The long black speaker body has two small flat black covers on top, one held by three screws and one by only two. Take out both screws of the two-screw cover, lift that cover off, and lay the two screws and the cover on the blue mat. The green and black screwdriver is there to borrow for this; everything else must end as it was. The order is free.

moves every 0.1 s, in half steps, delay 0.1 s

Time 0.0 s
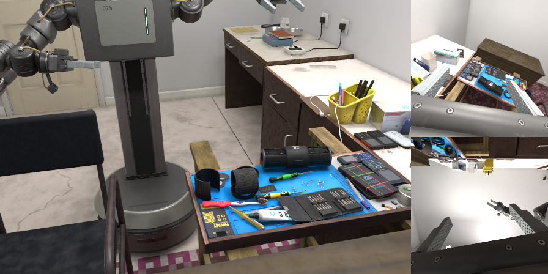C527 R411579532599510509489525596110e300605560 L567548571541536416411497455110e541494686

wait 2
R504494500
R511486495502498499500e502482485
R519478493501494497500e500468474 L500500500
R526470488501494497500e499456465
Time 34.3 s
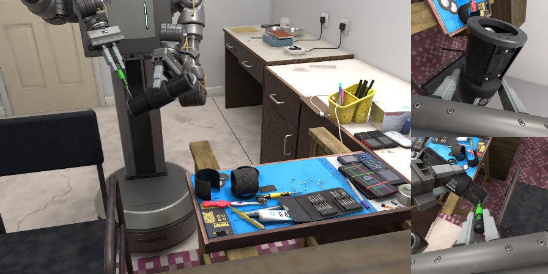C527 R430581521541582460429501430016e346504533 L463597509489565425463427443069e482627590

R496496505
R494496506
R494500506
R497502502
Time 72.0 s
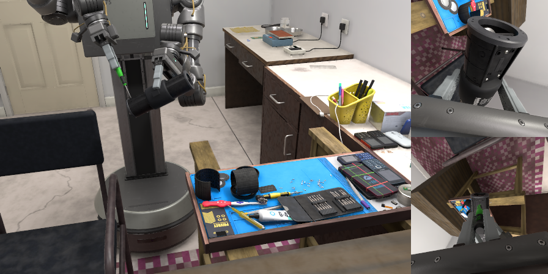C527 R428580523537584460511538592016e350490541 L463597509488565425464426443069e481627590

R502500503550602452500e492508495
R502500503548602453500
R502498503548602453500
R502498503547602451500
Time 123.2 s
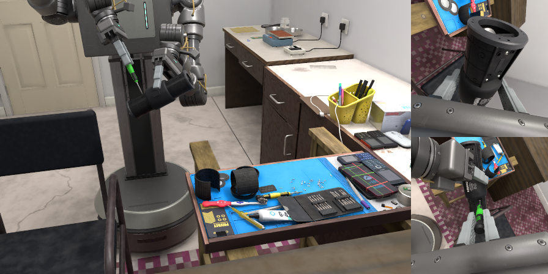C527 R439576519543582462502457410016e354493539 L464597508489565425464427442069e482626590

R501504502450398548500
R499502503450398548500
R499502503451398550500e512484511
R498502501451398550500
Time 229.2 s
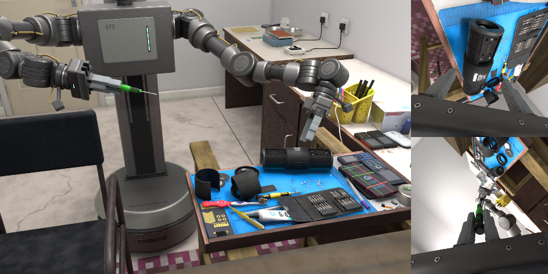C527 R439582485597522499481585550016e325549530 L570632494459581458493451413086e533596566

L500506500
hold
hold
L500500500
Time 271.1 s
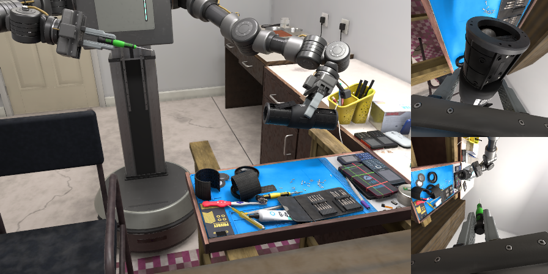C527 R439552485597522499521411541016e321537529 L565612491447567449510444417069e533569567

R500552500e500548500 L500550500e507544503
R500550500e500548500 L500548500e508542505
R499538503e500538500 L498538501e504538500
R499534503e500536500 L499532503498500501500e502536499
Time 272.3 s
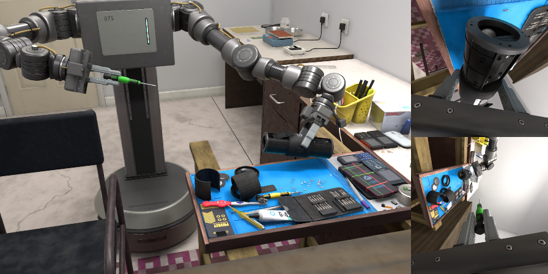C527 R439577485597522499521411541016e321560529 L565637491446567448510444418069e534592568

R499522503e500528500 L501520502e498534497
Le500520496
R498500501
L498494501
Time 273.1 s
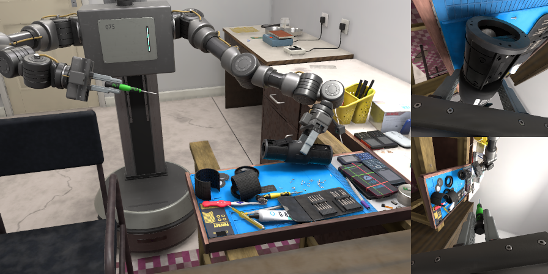C527 R439582485597522499521411541016e321566529 L565641491446567448510444418069e533598567

L496508500501502490500
L496512500500502486500
L496514500500500486500
L496512500500500488500
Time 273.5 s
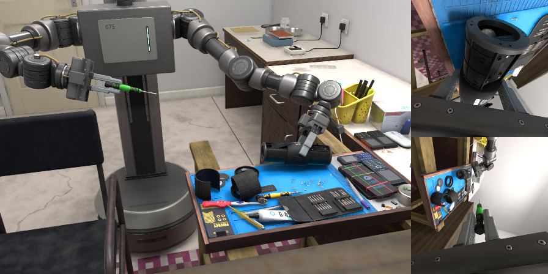C527 R439582485597522499521411541016e321566529 L565643491450570449506444417069e530601566

L498506501
L498504501
hold
hold
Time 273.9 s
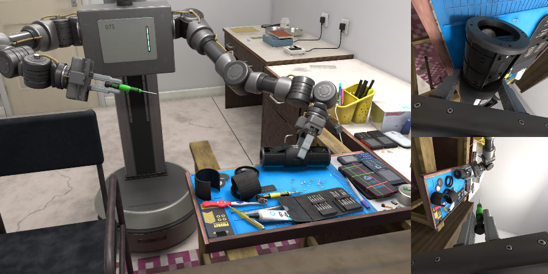C527 R439582485597522499521411541016e321566529 L564645491454573449502444417069e527604565

L500498500500500500500
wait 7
R500498500493498500500 L500498500500500500510
R500498500461492501500 L500500500500500500509
R500500500425484501500
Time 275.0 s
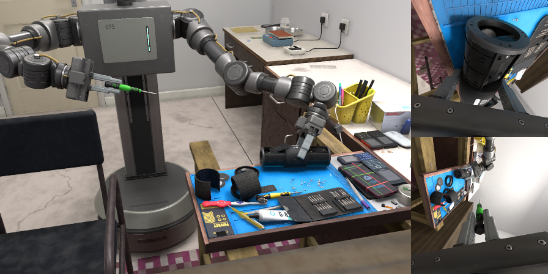C527 R439582485597522499520413545016e321566529 L564645491455573450502444417069e527604565

R499500503401478501500
R499500503397476502500 L501498502
R500498500395476503500 L502496503
R500500500395476503500e507468500 L505492508
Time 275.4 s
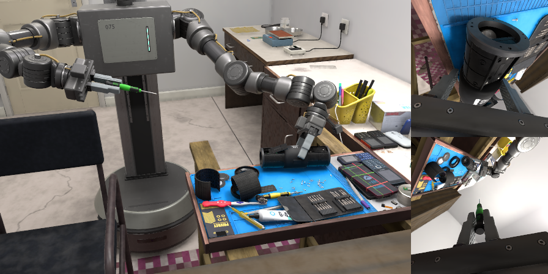C527 R439581485598522498511458590016e321562529 L564645491455573449502444417078e527604565

R500500500395476503500 L511482514504498495500
R500500500397476502500 L516474518511498491500
R500500500397476502500 L517468520518496484500
R498500501397476502500 L515468519524494478500
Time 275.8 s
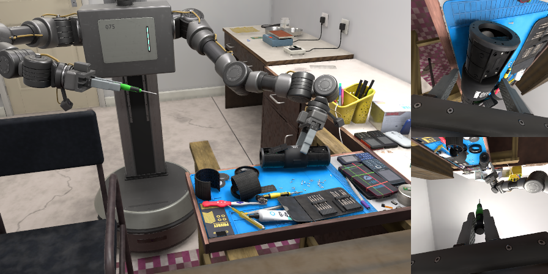C527 R439582485597522499495528596016e322556529 L567641494458577452501448415078e526604565

R498500501395476503500 L503472512525492472500
R500498500401478501500 L488478503527490471500
R500500500435484502500 L471482495528492470500
L461484491529492472470
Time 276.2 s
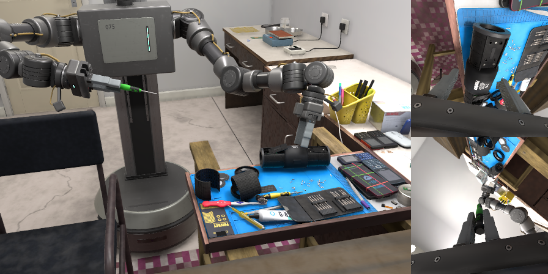C527 R439582485598522499482581556016e323552530 L566636496476591465498464407078e525607565

L456486488529492472500
R500500500500500500500 L456484488527490471500
L457484489528492470500
L457486489528492473500
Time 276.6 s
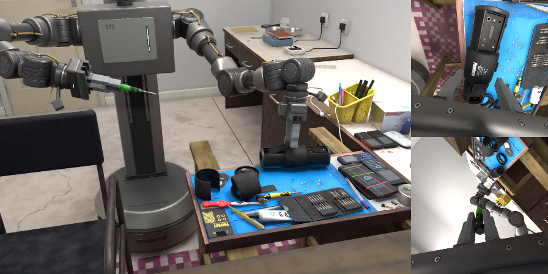C527 R439582485597522499481585550016e324552530 L558633494497599484499483401054e522607564

L464492492524492478500
L471500492519494481500
L483506496511498488500
L492510498506500494500
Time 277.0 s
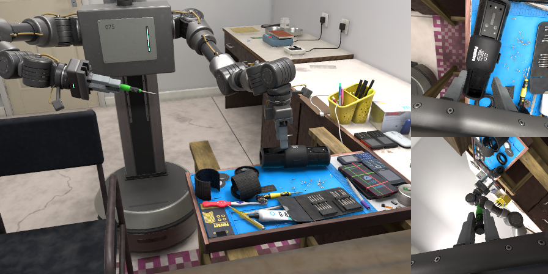C527 R439582485597522499481584550016e324552530 L552632492513599499502499400048e520603561

L497508499502500499500
hold
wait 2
L500504500
L500510500
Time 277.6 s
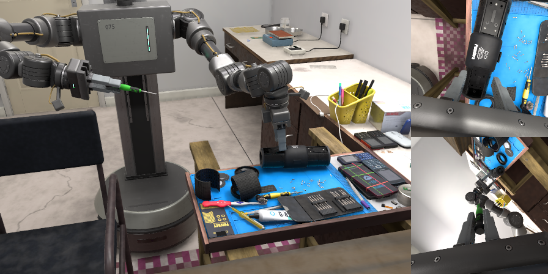C527 R439582485597522499481584550016e324552530 L551633492514599501502500400048e519603561

L500516500
L500518500
L500514500
L500508500
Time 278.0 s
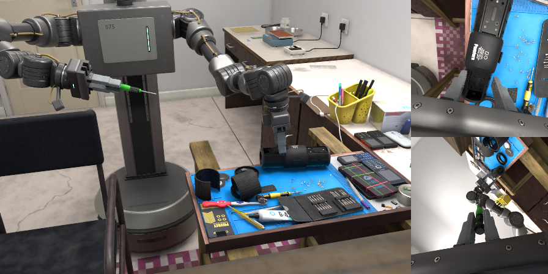C527 R439582485597522499481584550016e324552530 L551636492514599501502500400048e519604561

hold
hold
L500500500500500500497
hold
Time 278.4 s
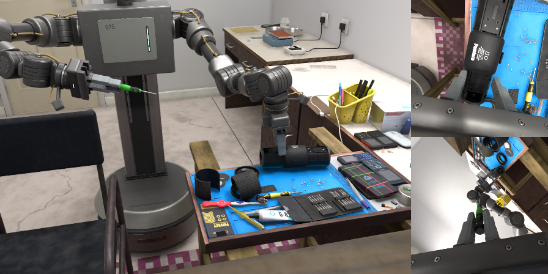C527 R439582485597522499481584550016e324552530 L551637492514599501502500400048e518605561

hold
L500498500500500500497
hold
L500500500500500500497
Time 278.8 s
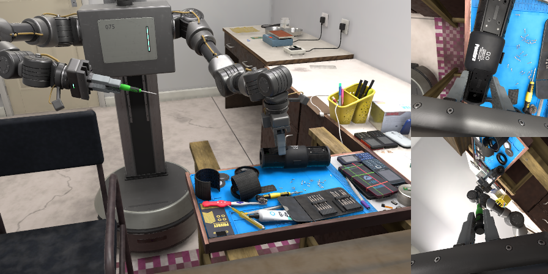C527 R439582485597522499481584550016e324552530 L551637492514599501502501400042e518604561

hold
L500500500500500500497
hold
L500502500500500500497
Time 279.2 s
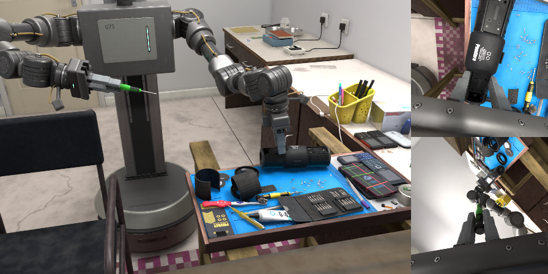C527 R439582485597522499481584550016e324552530 L551637492514599501502501400036e518604561

hold
L500502500500500500497
hold
L500504500500500500497
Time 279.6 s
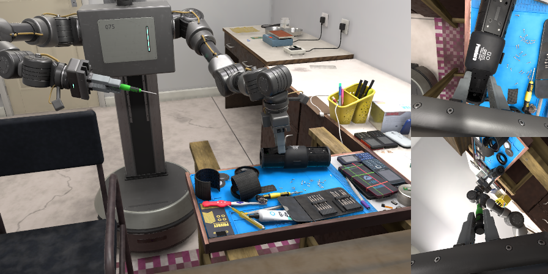C527 R439582485597522499481584550016e324552530 L551636491514599501502500400031e518604561

hold
hold
L499504503500500500497
hold
hold
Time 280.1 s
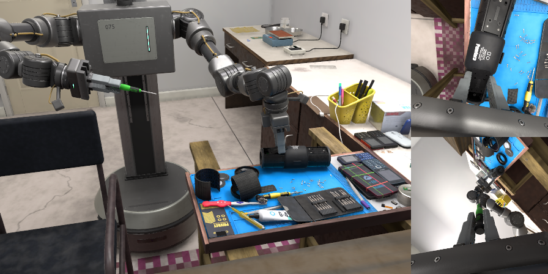C527 R439582485597522499481584550016e324552530 L551636491515599500502500400031e518605561

hold
L500500500
L498494501
L496484500
L489476498499498503500
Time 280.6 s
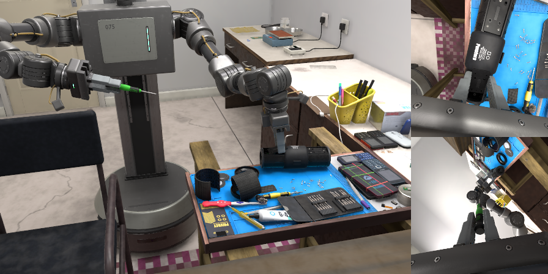C527 R439582485597522499481584550016e324552530 L551636492514599501502500400031e518605561

L467478490496496505500
L442490483494496509500
L413510475493494512500
L394522468491492513500
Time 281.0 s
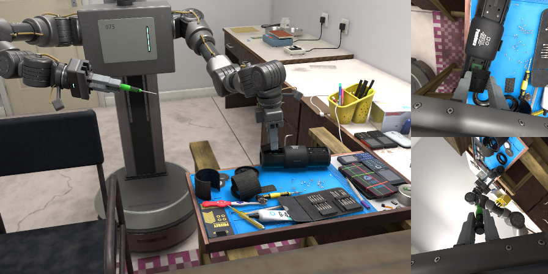C527 R439582485597522499481584550016e324552530 L543633489510599498504497400031e516604560

L384528467493492514500
L383524473495492515500
L380522479500492514500
L379516485503492512500
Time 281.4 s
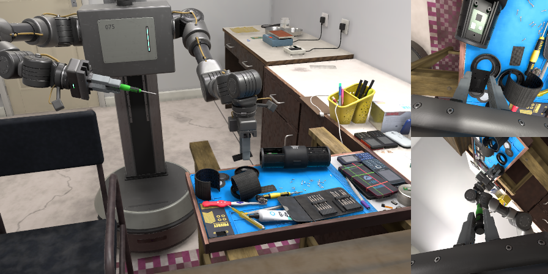C527 R439582485597522499481584550016e324552530 L520638483501600494511494401031e504608558

L380516491506492513500
L391516493508492512500
L416524494506494510500
L444530498
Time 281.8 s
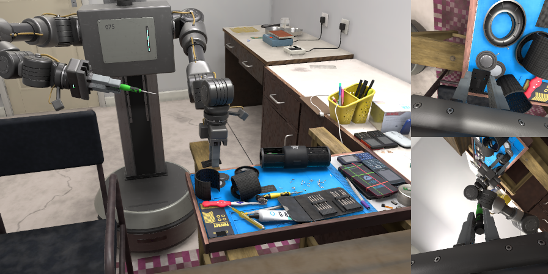C527 R439582485597522499481584550016e324552530 L498641481493600498516499401031e492609555

L473530498502498503500
L491524501
L500514500
hold
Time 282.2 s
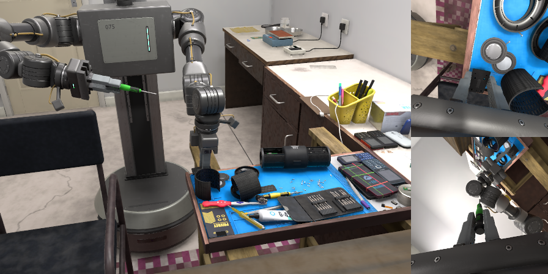C527 R439582485597522499481584550016e324552530 L493647481491600500518501402031e487609555

L500500500
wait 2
L500502500
L499506498
L498510497
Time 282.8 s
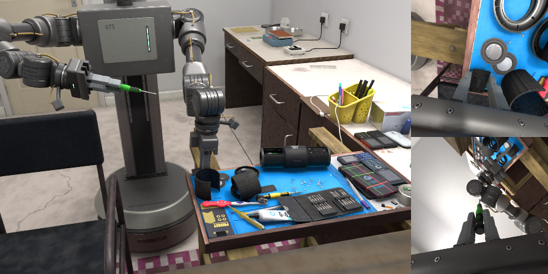C527 R439582485597522499481584550016e324552530 L493647480491600499518501402031e487609555

L499512498
L500512500
L500512500
L500510500
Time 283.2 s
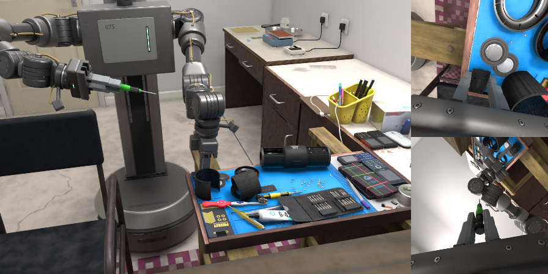C527 R439582485597522499481584550016e324552530 L493650480491600499518501402031e487610555

L500508500
L500508500
L500508500
hold
